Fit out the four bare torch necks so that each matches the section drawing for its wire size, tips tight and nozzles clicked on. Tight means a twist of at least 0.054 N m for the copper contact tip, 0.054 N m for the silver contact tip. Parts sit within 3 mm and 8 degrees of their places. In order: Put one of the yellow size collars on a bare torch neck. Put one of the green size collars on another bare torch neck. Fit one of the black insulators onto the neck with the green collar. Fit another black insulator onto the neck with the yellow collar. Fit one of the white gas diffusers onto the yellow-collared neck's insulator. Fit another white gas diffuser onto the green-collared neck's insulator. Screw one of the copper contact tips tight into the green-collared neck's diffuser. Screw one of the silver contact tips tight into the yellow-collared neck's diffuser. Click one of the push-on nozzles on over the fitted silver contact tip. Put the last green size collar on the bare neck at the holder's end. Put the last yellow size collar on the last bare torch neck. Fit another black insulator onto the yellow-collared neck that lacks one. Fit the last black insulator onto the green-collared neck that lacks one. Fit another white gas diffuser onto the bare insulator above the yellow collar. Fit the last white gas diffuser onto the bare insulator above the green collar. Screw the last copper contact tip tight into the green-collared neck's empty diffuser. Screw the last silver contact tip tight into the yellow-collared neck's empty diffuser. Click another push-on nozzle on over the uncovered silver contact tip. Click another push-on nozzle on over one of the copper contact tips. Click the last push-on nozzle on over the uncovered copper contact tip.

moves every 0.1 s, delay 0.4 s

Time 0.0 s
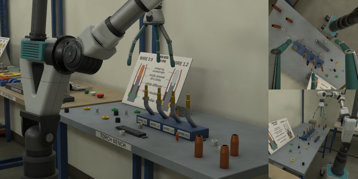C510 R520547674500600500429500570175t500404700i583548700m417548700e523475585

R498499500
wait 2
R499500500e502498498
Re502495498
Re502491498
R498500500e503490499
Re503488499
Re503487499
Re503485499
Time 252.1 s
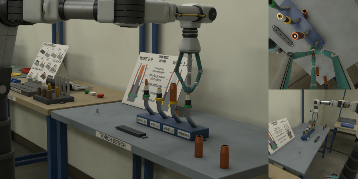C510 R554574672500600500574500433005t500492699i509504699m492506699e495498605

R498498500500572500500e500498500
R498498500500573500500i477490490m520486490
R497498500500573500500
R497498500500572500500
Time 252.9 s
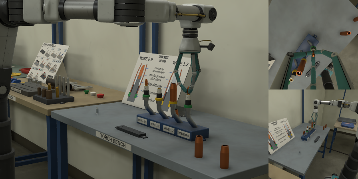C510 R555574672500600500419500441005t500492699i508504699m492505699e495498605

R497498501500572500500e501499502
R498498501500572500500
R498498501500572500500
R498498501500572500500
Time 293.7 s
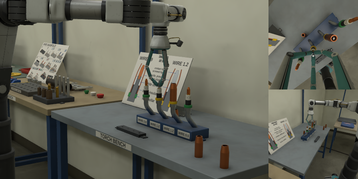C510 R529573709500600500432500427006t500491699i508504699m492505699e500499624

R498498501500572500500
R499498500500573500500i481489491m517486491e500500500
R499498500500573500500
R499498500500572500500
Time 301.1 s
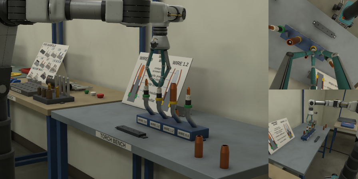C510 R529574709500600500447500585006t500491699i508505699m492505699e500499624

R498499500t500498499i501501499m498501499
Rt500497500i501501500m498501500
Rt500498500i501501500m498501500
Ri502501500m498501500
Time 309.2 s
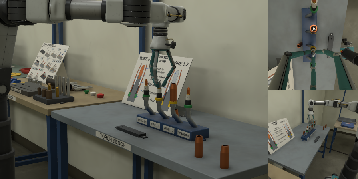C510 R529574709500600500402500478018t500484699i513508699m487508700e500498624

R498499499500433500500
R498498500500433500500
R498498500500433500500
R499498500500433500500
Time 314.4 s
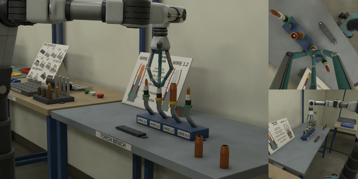C510 R529574709500600500419499558006t500491698i510503699m494506699e500499624

Rt500499500i501500500m499500500
Rt500499500i501501500m499501500
R498498500500499500500t500498500i501501500m499501500
Rt500498500i502501500m499500500
R498497500m499500499
R499490500499498500500t500492500i506505500m491504499e500495501
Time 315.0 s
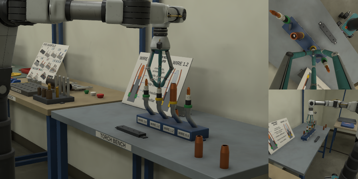C510 R529574709500600500419499558009t500489699i511503699m493507699e500499624

R500481502498497500500t500488500i509507500m488505500e501490506
R505472506497493501500t500490501i508507501m489504501
R511469511496489502500
R521480518495485503500
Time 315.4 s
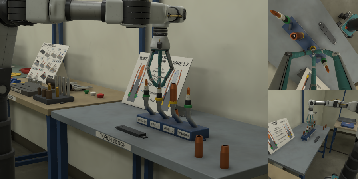C510 R529574709499600500418499558013t500487699i513504699m491508699e500499624

R529498525494482503500i500501500
R533524528492477505500
R533543528492473506500
R525556522492473507500
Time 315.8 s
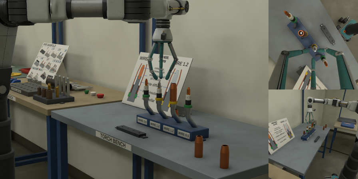C510 R532565711498600497413500550036t500475700i522512700m479512700e501495628

R517559515493475506500
R508554507495480505500
R503545503497486503500
R500532501499492501500
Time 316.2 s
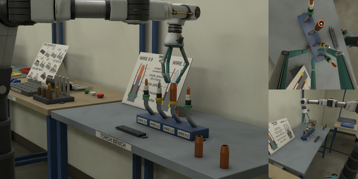C510 R543574720492599486403496523037t500475700i521513700m479512700e501497651

R499522500499496500500
R499511499
hold
hold
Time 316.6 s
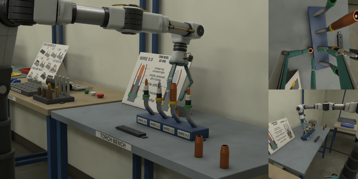C510 R547593722489597478401489501037t500475700i521513700m479512700e495507671

hold
hold
hold
hold
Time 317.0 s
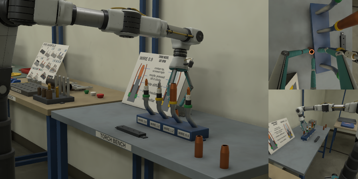C510 R547597723490597477401489499037t500475700i521513700m479512700e494510674

hold
R497497499
hold
hold
R497498500
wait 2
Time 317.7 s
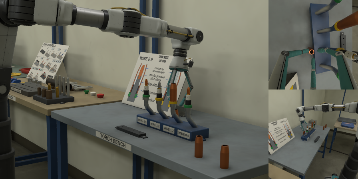C510 R547597722490597477401489499037t500475700i521513700m479512700e494510674

R499505499502500501500
R500512498
R500519498502501501500
R499521500
R498522500
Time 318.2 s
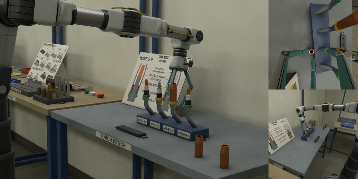C510 R547597723490597477401489499037t500475700i521513700m479512700e494510674

R497521500
R497516498
R497510498
hold
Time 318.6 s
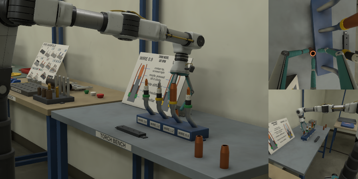C510 R548603722488597480401488499037t500475700i521513700m479512700e492513676

R496501499
hold
Rt500503500i497498500m503498500
Rt500505500i495497500m505497500
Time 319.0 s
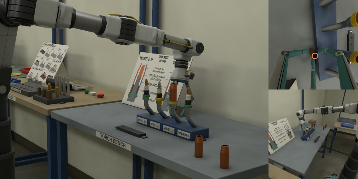C510 R548610723488597480401488500037t500475700i521513700m479512700e490517680

Rt500505500
R497497499t500505500i495497500m505497500
Rt500505500i499499500m505497500
Rt500501499i498499499m501499499
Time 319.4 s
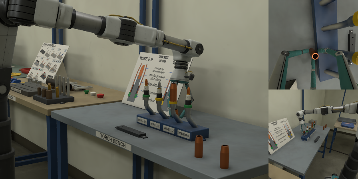C510 R548611723488597480401488499035t500476700i521512700m479512700e489517680

Rt500511496i484491494m514492494
Rt500520492i472484488m525485488
Rt500522492i472484488m527485488
hold
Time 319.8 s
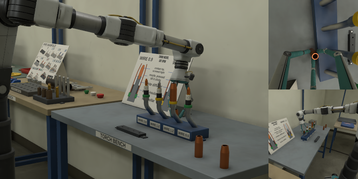C510 R548610723488597480401488499025t500481700i518510700m484509700e489517681

Rt500520493i474483488m527485488
hold
hold
hold
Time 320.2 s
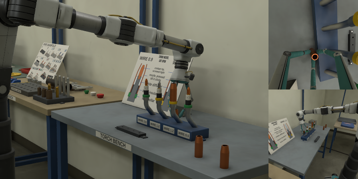C510 R548610723488597480401488499022t500483698i515510699m485508699e489517681

hold
R495497498
hold
hold
hold
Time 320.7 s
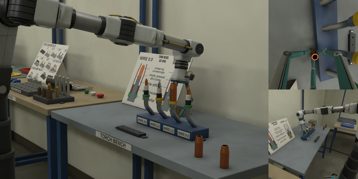C510 R548610723488597480401488499022t500483698i515510699m485509699e489517681

hold
R497489498
R497479498
R497463498
